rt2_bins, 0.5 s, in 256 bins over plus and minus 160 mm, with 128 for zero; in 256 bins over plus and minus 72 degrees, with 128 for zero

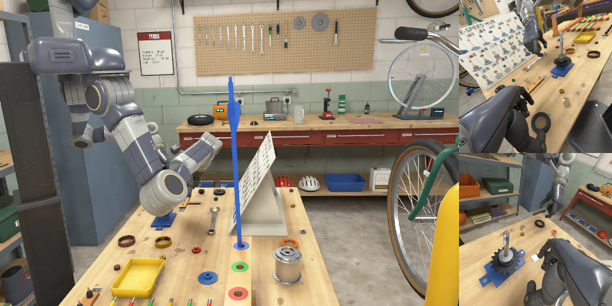R 324 -107 949, -32 1 -95, 25 97 -7, 31, tips 16 14 107, 16 79 108, 6 43 75, -10 40 66, -21 39 60. L 348 161 931, -32 -13 -94, -38 92 0, 38, tips 15 -10 113, 15 -83 115, 6 -43 74, -10 -40 66, -21 -39 60. Base. Camera -156 -1100 1393, 55 79 -26, 82 -58 -3

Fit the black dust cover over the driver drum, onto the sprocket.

0 165 57 153 133 122 104 172 128 128 128 128 128 128 128 128 128 128 128 128 128 128 128 134 134 105 127 131 126 156 128 128 128 128 128 128 128 128 128 128 128 128 128 128 128 128 128 128
